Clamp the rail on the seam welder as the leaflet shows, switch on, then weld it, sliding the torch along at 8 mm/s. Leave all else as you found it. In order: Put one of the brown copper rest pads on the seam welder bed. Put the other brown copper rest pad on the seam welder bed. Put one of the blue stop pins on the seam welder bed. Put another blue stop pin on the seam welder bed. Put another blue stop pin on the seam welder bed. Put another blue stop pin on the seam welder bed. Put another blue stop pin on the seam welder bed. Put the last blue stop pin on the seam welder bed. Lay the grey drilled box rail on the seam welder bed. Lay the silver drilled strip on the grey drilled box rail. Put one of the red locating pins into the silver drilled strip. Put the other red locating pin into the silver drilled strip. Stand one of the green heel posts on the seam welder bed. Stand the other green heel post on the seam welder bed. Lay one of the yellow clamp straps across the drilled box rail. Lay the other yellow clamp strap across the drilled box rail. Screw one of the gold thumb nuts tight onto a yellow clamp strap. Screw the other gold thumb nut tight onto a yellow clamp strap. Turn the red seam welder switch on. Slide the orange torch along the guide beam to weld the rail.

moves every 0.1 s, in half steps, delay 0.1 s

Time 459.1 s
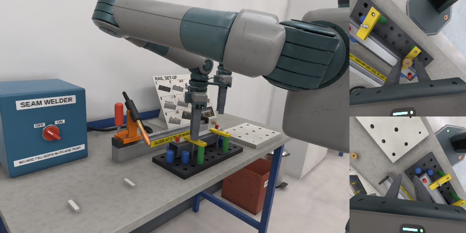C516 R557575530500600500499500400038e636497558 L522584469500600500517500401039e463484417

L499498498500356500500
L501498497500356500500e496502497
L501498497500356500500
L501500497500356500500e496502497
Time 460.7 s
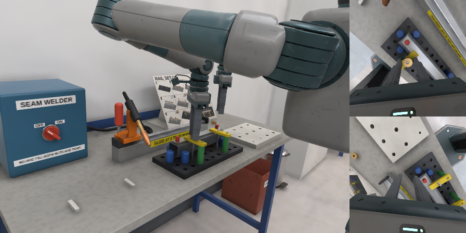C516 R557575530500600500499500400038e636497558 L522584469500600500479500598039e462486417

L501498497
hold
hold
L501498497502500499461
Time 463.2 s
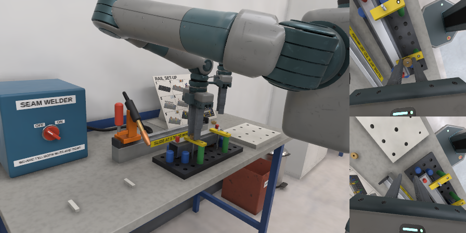C516 R557575530500600500499500400038e636497558 L522584469500600500532500405029e463485417

L501498497500644500500
L501498497500644500500e500498500
L501498497500644500500
L501498497500644500500
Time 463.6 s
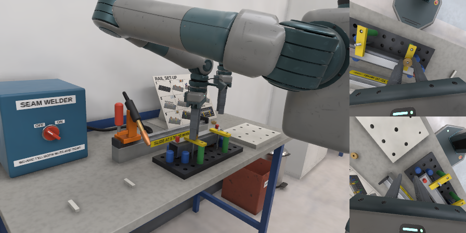C516 R557575530500600500499500400038e636497558 L522584469500600500452500412029e463484418

L501498497500646500500e500498500
L500498496500646500500
L500498496500646500500e500496500
L500498496500644500500
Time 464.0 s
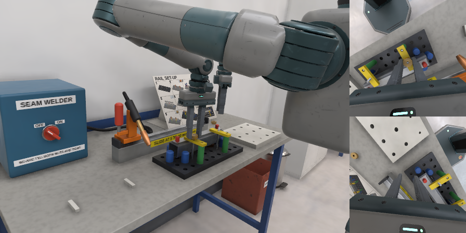C516 R557575530500600500499500400038e636497558 L522584469500600500406500467029e463484418

L500498496500644500500
L500498496500644500500e500498500
L500498496500620500500
L500498496500576500500
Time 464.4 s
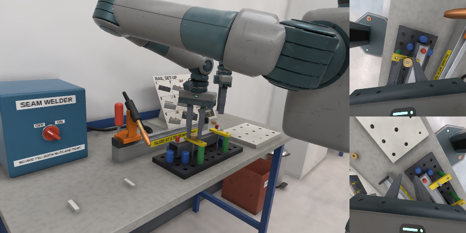C516 R557575530500600500499500400038e636497558 L522584469500600500411500546029e463484418

hold
hold
hold
hold
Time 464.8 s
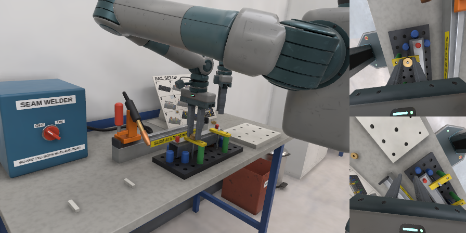C516 R557575530500600500499500400038e636497558 L522584469500600500431500573029e463483418

L500498496500500500510
hold
hold
hold
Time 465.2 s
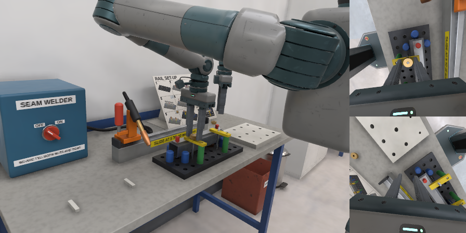C516 R557575530500600500499500400038e636497558 L522584468500600500432500573039e463483418

L500498500500492500500
L500498500500454500500
L501498497500410500500e500502500
L501500497502376499500
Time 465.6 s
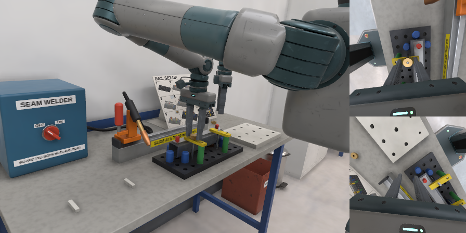C516 R557575530500600500499500400038e636497558 L522584469500600500418500558039e463483418

L501500497502362499500
L501498497500358500500e496504497
L501498497500356500500
L501498497500356500500
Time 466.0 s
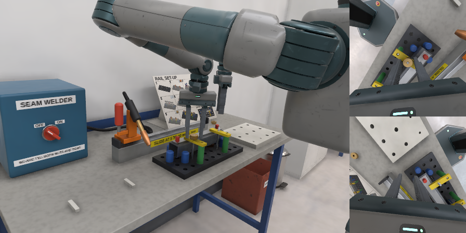C516 R557575530500600500499500400038e636497558 L522584469500600500402500482039e463484417

L501500497500356500500e501504502
L501500497500358500500
L498498496500356500500
L499498498500356500500e500502500
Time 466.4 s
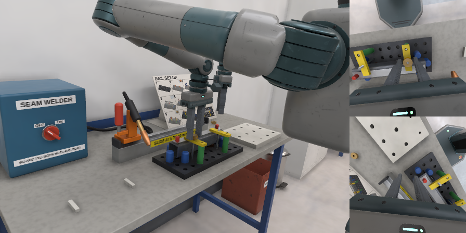C516 R557575530500600500499500400038e636497558 L522584469500600500446500416039e463484417

L501498497500356500500
L501498497500358500500
L501498497500358500500
L501498497500356500500e497504499
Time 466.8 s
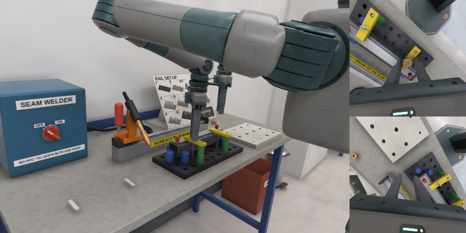C516 R557575530500600500499500400038e636497558 L522584469500600500515500401039e463485417

L501500497500356500500
L501500497500356500500
L501500497500356500500e497506499
L501498497500356500500
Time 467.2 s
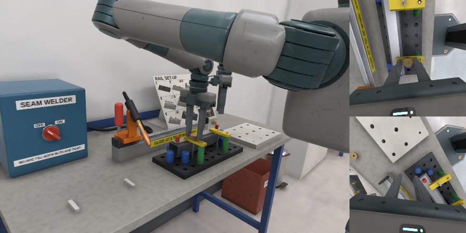C516 R557575530500600500499500400038e636497558 L522584469500600500588500452039e463486417

L501498497502356499500e499500498
L501498497502356499500
L501498497502356499500
L501498497499356498500e496508497
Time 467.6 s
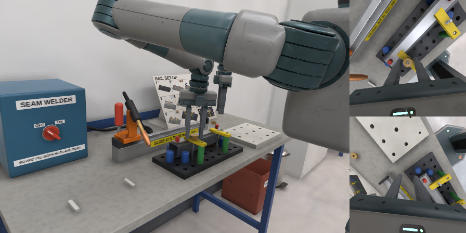C516 R557575530500600500499500400038e636497558 L522584469500600501598500522039e463485417

L501498497499358498500
L498498496500358500500e500500500
L498498496500356500500
L501498497500356500500
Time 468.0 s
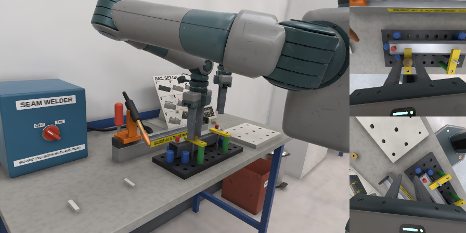C516 R557575530500600500499500400038e636497558 L522584469500600500551500586039e462486417

L501498497500364500500
L501500497500402500500
L501500497502446499500
hold
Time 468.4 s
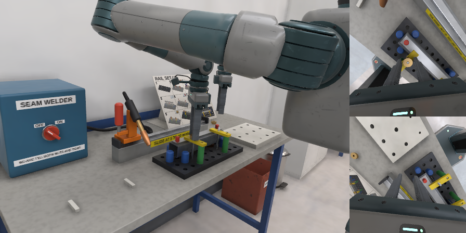C516 R557575530500600500499500400038e636497558 L522584469500600500481500598039e462488417

L501498497
hold
hold
hold
L499498498500500500461
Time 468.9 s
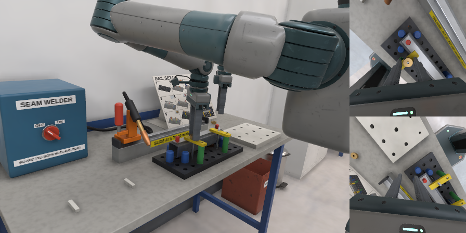C516 R557575530500600500499500400038e636497558 L522584468500600501479499598039e462488416

Le504492503
hold
hold
L499498498500508500500
